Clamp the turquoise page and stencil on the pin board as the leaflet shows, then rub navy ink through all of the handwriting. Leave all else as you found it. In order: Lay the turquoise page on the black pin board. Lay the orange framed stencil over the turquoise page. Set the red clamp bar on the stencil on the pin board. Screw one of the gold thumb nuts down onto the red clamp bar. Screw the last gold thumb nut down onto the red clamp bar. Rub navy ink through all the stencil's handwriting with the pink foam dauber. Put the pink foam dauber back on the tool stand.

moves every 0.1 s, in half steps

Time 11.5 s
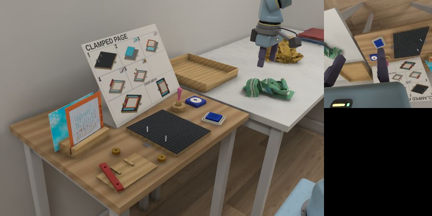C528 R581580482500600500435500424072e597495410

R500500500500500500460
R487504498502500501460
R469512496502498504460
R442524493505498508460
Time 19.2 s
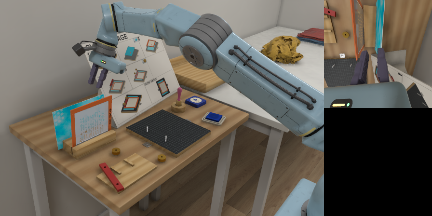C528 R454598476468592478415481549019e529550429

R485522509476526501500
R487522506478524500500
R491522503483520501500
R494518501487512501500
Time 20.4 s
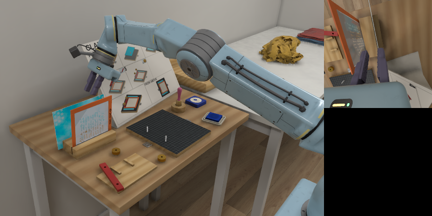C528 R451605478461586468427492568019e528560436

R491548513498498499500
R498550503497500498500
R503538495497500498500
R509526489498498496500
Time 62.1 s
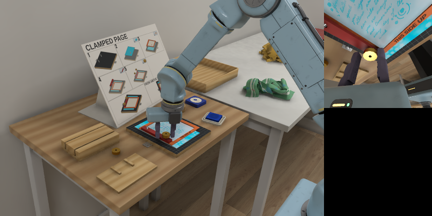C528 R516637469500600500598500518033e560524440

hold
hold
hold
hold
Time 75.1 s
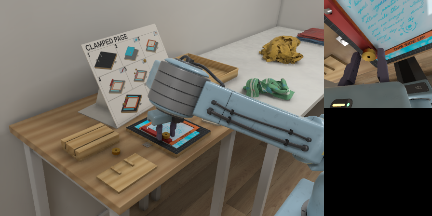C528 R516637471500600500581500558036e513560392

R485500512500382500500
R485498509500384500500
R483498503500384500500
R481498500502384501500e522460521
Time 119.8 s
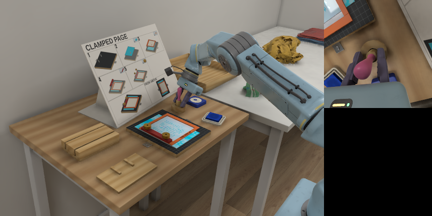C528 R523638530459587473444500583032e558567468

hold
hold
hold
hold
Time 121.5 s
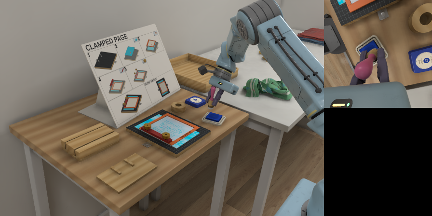C528 R553630514462587468435500576019e566543461

R530534486
R509528494
R498522499
R500514500
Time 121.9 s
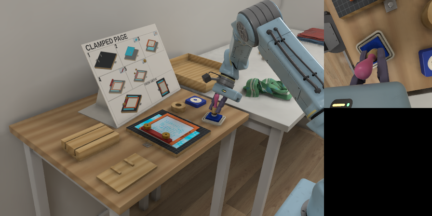C528 R555635513462587467434500575019e567545463

R502506501
hold
hold
R496486495501498498500
R487466487501496498500
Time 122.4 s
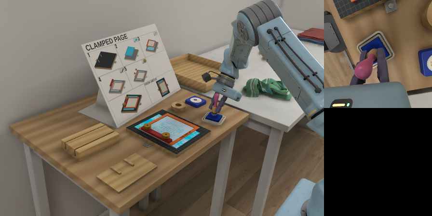C528 R555633513463587467433500575019e567544462

R463456466501494498500
R442464446502492497500
R430476432502490497500
R426486427501490498500
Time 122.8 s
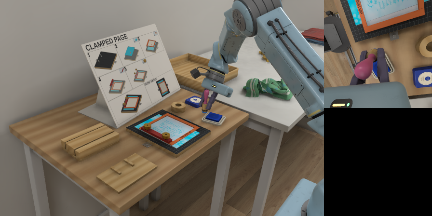C528 R544627502466588467430500571019e561535453

R426500430501490498500
R431508433501490498500
R449518450501494498500
R466526468501494498500e470510480
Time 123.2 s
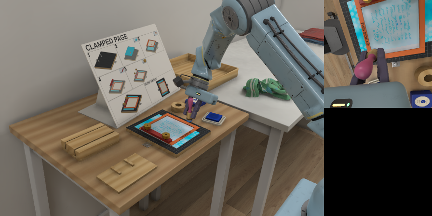C528 R529629488470589466425500566019e553532443

R484522487e480512494
R495514497
R502508501
R502506501
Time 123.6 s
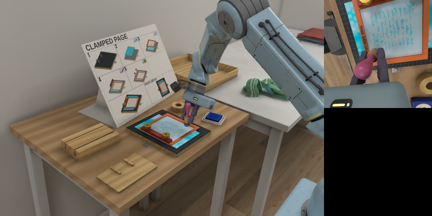C528 R528632487470589465424500565019e550534443

R500502500
hold
hold
R502506501
R504510501503500499500
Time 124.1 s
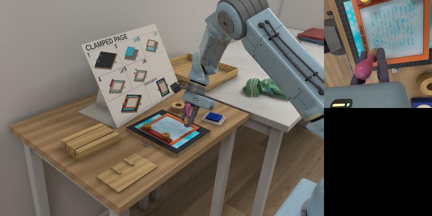C528 R528633487471589465424500565019e550535443

R503512499
R500510500
R500510500
R499508502
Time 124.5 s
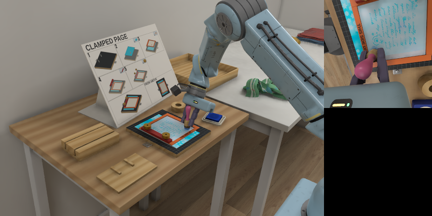C528 R528635487471589466424500565019e549536443

R489506510
R478506519
R470506524
R470506524
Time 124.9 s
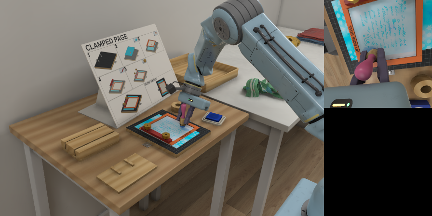C528 R524635491471589466424500565019e548539445

R470506524
R470506524
R470504524
R470504524
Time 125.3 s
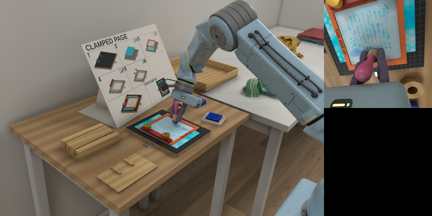C528 R519635496471589466424500565019e547543447

R470504524
R470504524
R470504524
R472504520
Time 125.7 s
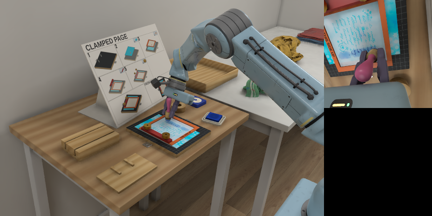C528 R512635501471589466424500565019e545549450

R475504505
R482504488
R496504476
R516504475
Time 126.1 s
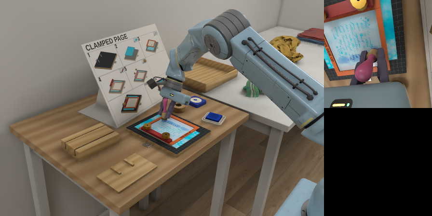C528 R510635499471589466424499565019e544549449

R526504474
R529504474
R529504474e501480484
R531504475
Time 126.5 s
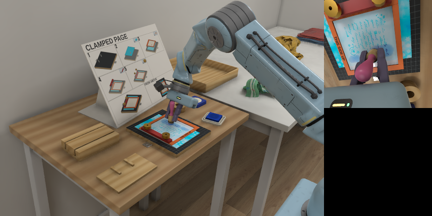C528 R515635494470589466424499565019e545544446

R530504476
R531504475
R529504474
R528504475
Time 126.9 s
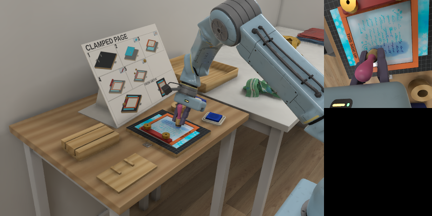C528 R522635489470589466424499565019e547539443

R528504475
R526504474
R511504476
R493504478
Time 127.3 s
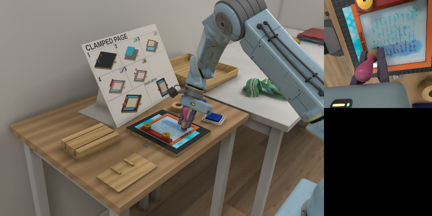C528 R525635484471589466424499565019e548535441

R478504493
R472504510
R469504522
R470504524
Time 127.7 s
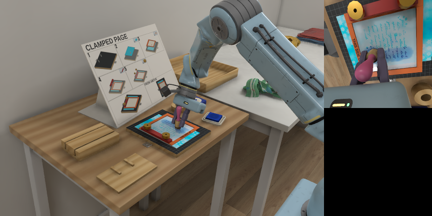C528 R519635486471589466424500565019e546537441

R472504525
R472504525
R469504525
R470504524
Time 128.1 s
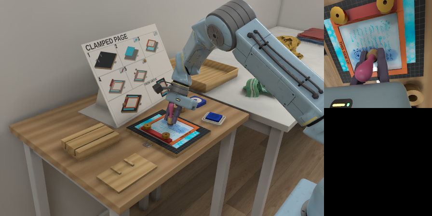C528 R513635491471589466424500565019e544542444

R473504523
R470504524
R470504524
R471504522
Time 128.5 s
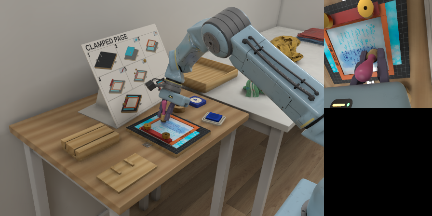C528 R508635497471589466424500565019e543547446

R481504514
hold
hold
hold
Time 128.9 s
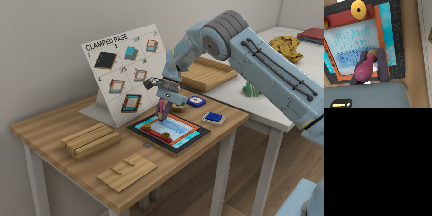C528 R506635498471589466424500565019e543549447

R491504492
R486504481
R498504475
R518506473
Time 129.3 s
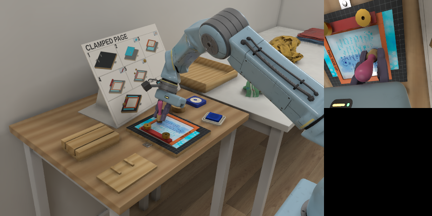C528 R505635494471589467424499565019e542548445

R528506475e500480486
R529506474
R529506474
R531506475
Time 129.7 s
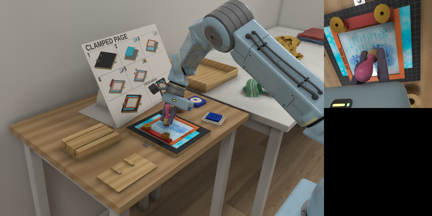C528 R511635489470589466424499565019e543542442

R530506476
R531506475
R531506475
R531506475
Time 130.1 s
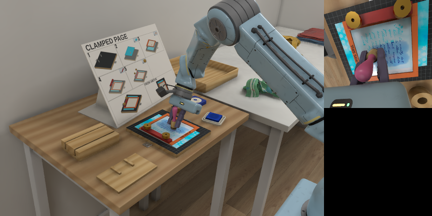C528 R517635484470589466424499565019e545538440

R531506475
R526506474
R510506473
R491506477
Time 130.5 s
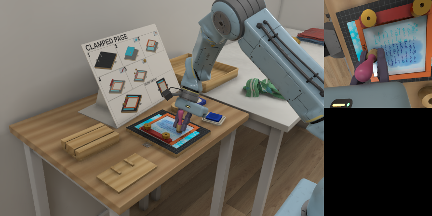C528 R521635479470589466424499565019e546534438

R478506493
R471506512
R471506522
R470506524
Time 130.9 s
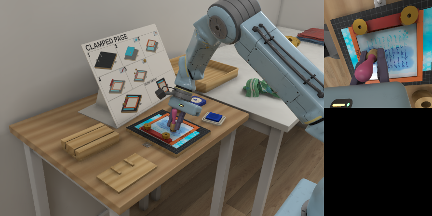C528 R516635481471589466424500565019e544536438

R470506524
R469506525
R470506524
R470506524
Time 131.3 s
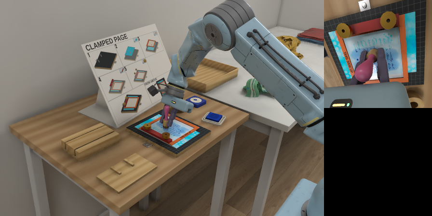C528 R510635486471589466424500565019e542541440

R470506524
R470506524
R470506524
R471506519
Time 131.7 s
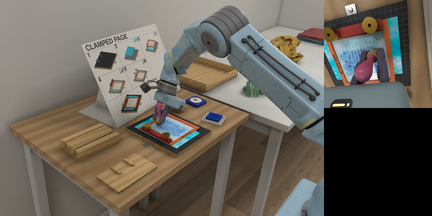C528 R503635492471589466424500565019e541546443

R473506504
R480506487
R498506477e489492483
R516506475
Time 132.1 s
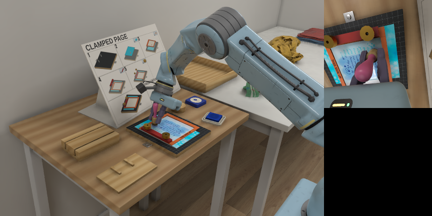C528 R501635489470589466424499565019e539547442

R526506474
R531506475
R531506475
R531506475
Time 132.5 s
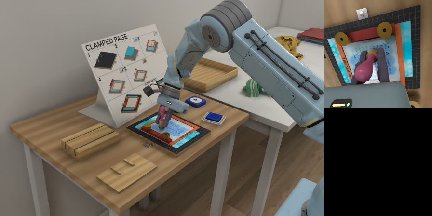C528 R507635485470589466424499565019e541541439

R528506475
R529506474
R531506475
R531506475
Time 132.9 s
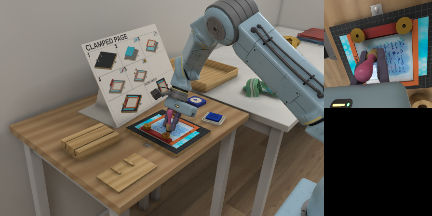C528 R513635479470589466424499565019e543537437

R531506475
R526506474
R509506475
R491506477
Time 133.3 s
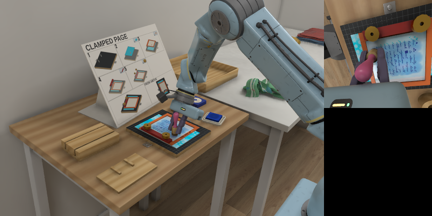C528 R517635474470589466424499565019e544533435

R478506493
R472506510
R470506521
R470506524
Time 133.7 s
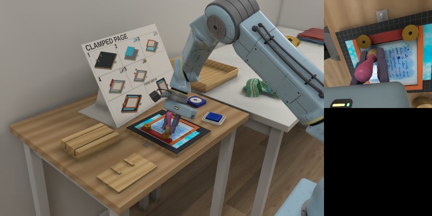C528 R511635476471589466424500565019e542535435

R469506525
R470506524
R470506524
R470506524
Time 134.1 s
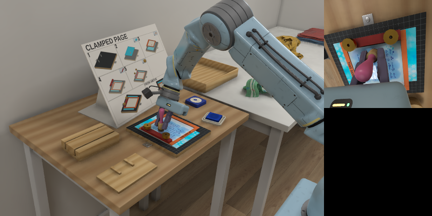C528 R505635482471589466424500565019e540540437

R469506525
R470506524
R470506524e486530510
R471506522e487530508
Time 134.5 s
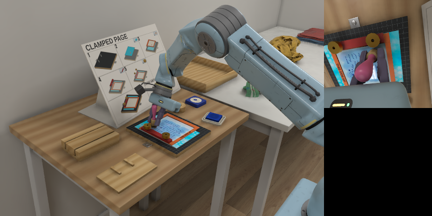C528 R500635486471589466424500565019e538545440

R481506514
hold
hold
hold
R501484506500502500500
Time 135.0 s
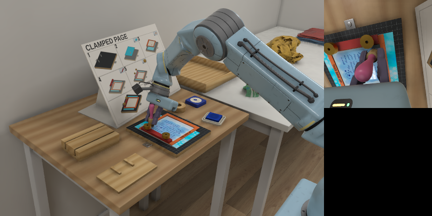C528 R498635488471589466424500565019e538547440

R507462514500504500500
R524452540499508502500
R540462567498512503500
R550474588498514503500
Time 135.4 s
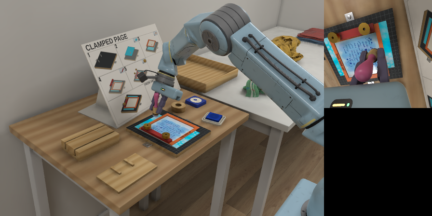C528 R503627497468589467428500570019e543545444

R551484586498514503500
R550492588498514503500
R552498589498514503500
R552506589499514502500
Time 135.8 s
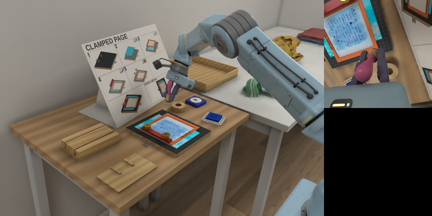C528 R514625516463587469436500577019e552552457

R549514582499514502500
R536524562499512502500
R521528538499508502500
R508522517499506502500
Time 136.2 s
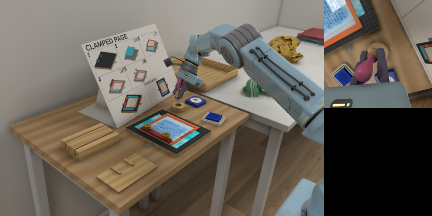C528 R522629529459587471442500582019e559562467

R503514507
R500508500
hold
R500502500
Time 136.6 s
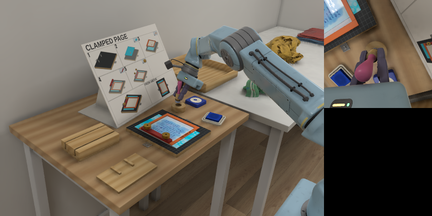C528 R522631530458587472444500583019e560563468

hold
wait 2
R502506501503498495500
R504514501507498490500
R504516501
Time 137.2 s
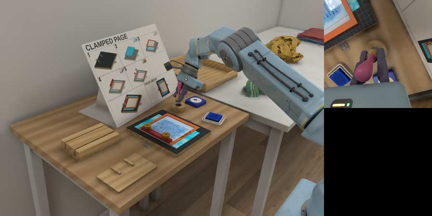C528 R523633530462589473443500582019e558564467

R502516501
R502516501
R500516500
R500512500
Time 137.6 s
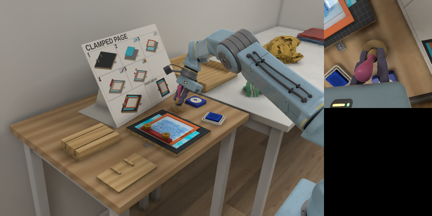C528 R523636530463589474443500582019e558565467

R500510500500500500515
hold
hold
R500500500
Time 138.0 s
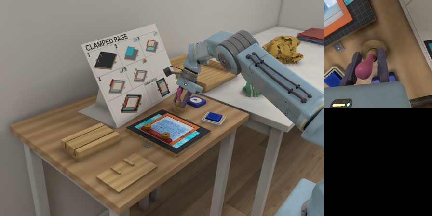C528 R523637530463589474443500582034e558566468

hold
hold
R498494506
R501484513
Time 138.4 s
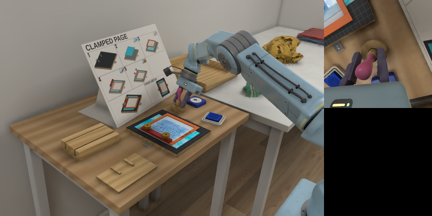C528 R523637531463589474443500582034e558566468

R512462518
R525440516
R533420508e516456494
R538412496e513440484
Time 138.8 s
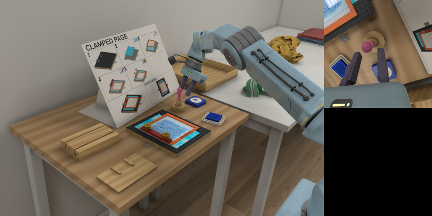C528 R528625534463589474443500582034e562562468

R534420477
R529438464
R517458466
R510476478
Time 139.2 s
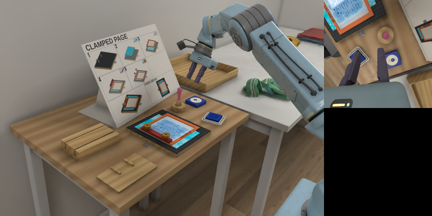C528 R534611527462589474443500582034e563546462

R507490490
R502496497
hold
hold
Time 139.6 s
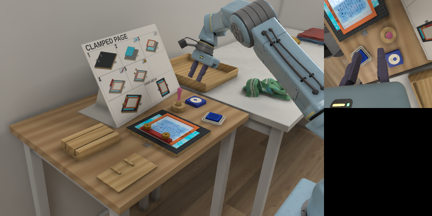C528 R535609526463589474443500582034e563544460

hold
hold
hold
hold
